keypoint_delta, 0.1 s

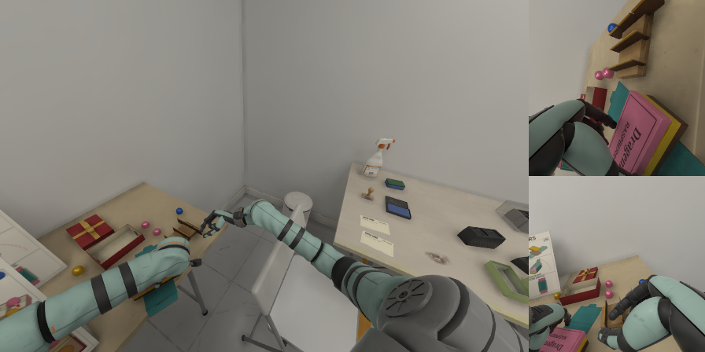R -170 492 364, -68 50 -53, -61 1 79, 6, tips 13 26 104, 13 53 105, 5 36 63. L -311 577 270, -34 90 -27, 62 0 -79, 49, tips 13 3 104, 13 -81 105, 5 -37 61. Base. Camera 615, 3 58 82, 100 -5 0

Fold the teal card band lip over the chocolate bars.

R500500500503500496497500503t500500500i500500500m500500500 L499489499498500504504500497t500500500i500501500m500500500 B500500500
